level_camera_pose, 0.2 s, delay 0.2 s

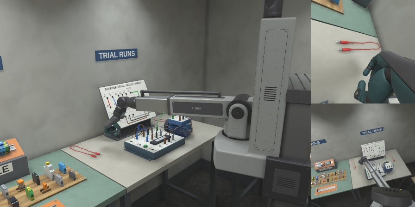R -266 584 1419, 16 98 11, -98 17 -5, 1, tips 18 33 104, 18 62 104, 6 36 87, -9 32 78, -18 32 70. Base. Camera 667, 0 26 97, 100 1 0
R433646605516598511402517495001t500500500i500500500m500500500r500500500l500500500 B500500500

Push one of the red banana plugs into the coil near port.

R416654597510599491412504453001r500500499l500500501
